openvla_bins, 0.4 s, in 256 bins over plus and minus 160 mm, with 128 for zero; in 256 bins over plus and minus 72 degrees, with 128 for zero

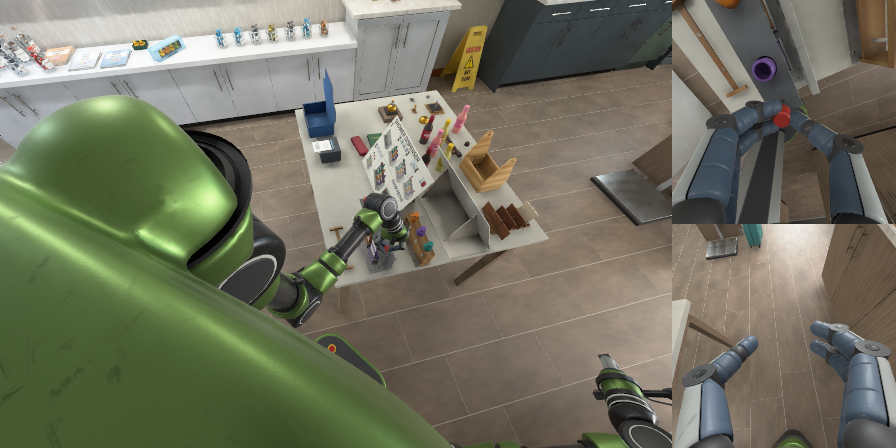R 688 380 588, 75 22 62, 16 85 -51, 57, tips 0 -38 146, 12 37 146, -12 36 146. L 186 87 895, -4 53 85, 95 28 -12, 7, tips 0 13 144, 12 -11 145, -12 -11 144. Base. Camera 1008, 0 -51 -86

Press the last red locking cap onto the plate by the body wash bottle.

128 128 128 128 128 128 116 128 128 128 128 128 128 128 128 128 128 137 143 128 128 128 0 128 127 127 128 128 128 128 128 128 128 128 128
